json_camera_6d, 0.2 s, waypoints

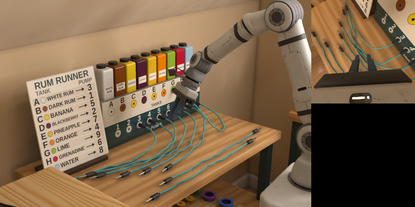R 65 45 1780, -46 87 14, -33 -32 89, 23. Base. Camera 799, -1 -94 -34
{"arm": {"position": [0.065, 0.045, 1.780], "rotation": [-0.823, -0.365, -0.436, -0.330, -0.319, 0.889], "gripper": 0.023}, "base": [0.000, 0.000, 0.000]}

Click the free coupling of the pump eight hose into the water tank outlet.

{"arm": {"position": [0.057, 0.086, 1.727], "rotation": [-0.717, -0.298, -0.630, -0.570, -0.269, 0.776], "gripper": 0.023}, "base": [0.000, 0.000, 0.000]}
